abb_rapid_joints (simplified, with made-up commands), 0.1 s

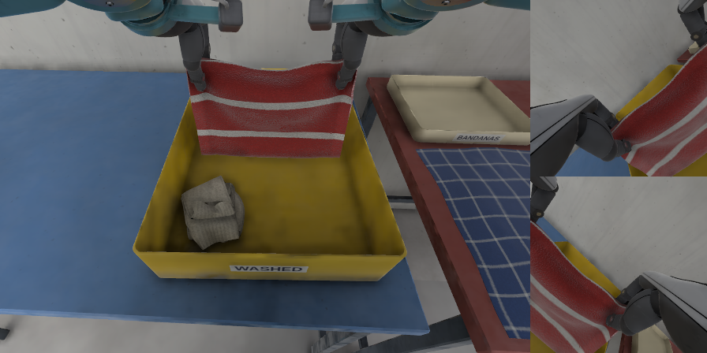R joints 130 36 -92 115 -115 85 -99, 575 -116 219, 21 -1 -98, 98 -1 21, 2, tips 15 34 125, 22 50 126, 5 50 126. L joints 127 33 -89 113 63 -86 80, 577 97 218, 20 0 -98, -98 1 -20, 5, tips 13 -31 125, 20 -50 126, 3 -52 125. Torso joints 161. Base. Head 0 50. Camera 213 0 408, 64 0 -77, 0 -100 0
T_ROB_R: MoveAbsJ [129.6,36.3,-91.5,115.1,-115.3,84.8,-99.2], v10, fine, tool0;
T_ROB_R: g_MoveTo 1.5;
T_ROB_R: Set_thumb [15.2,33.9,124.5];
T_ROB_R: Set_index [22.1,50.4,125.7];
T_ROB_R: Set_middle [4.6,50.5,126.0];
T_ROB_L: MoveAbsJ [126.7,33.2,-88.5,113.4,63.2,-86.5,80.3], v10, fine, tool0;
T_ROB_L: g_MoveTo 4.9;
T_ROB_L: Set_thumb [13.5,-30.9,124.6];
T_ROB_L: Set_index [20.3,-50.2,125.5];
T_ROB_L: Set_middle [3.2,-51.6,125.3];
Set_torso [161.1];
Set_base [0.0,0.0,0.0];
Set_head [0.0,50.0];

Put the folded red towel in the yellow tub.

T_ROB_R: MoveAbsJ [125.0,35.9,-94.2,115.5,-119.0,82.6,-97.1], v300, fine, tool0;
T_ROB_R: g_MoveTo 0.0;
T_ROB_R: Set_thumb [16.5,50.1,119.5];
T_ROB_R: Set_index [20.0,38.6,120.7];
T_ROB_R: Set_middle [4.8,45.1,123.1];
T_ROB_L: MoveAbsJ [122.4,33.8,-91.6,114.2,59.7,-83.6,81.9], v300, fine, tool0;
T_ROB_L: g_MoveTo 0.0;
T_ROB_L: Set_thumb [16.3,-47.6,119.6];
T_ROB_L: Set_index [19.6,-39.7,121.2];
T_ROB_L: Set_middle [4.5,-46.2,122.5];
Set_torso [163.3];
Set_base [-0.1,0.0,0.0];
